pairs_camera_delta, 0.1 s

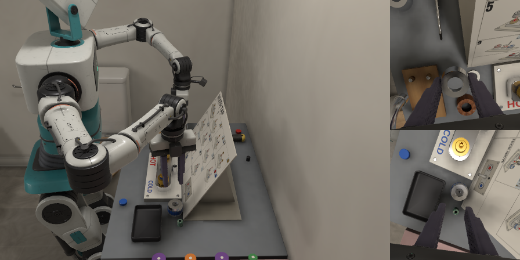R -68 156 1046, -3 84 53, 96 -13 26, 36. L -55 -29 1432, -3 85 53, 4 53 -85, 49. Base. Camera 840, 3 -85 -53

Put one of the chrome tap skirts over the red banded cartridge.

R: position x=+0 y=+0 z=+0 | L: position x=-20 y=+12 z=-50 rotation rx=-0.2 ry=-0.1 rz=+0.3 grip=-6 | base forward=+0 left=+0 turn_left=+0.0
